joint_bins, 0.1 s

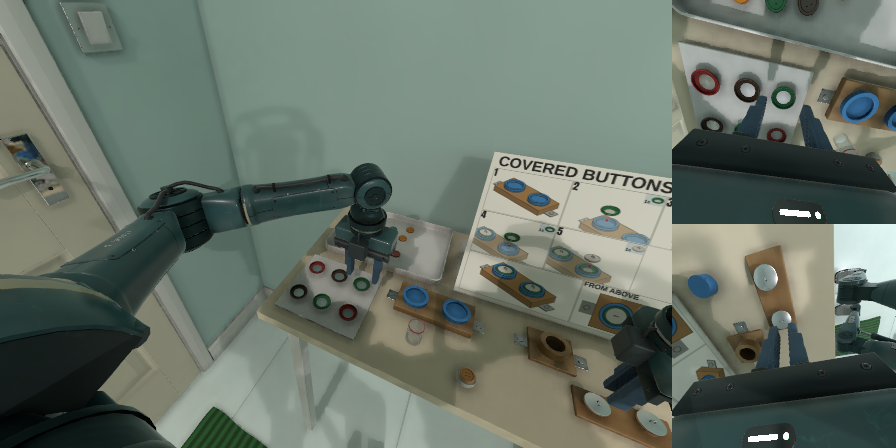R joints 80 53 -86 108 83 -88 145, 439 -228 68, 0 0 -100, -100 -1 0, 13. L joints 70 38 -74 93 75 -94 52, 493 182 51, 1 0 -100, 1 -100 0, 47. Torso joints 326. Base. Camera 106 41 488, 70 37 -60, 47 -88 0

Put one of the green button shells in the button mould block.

128 128 128 128 128 128 128 29 125 128 127 126 126 131 127 108 128 128 128 128
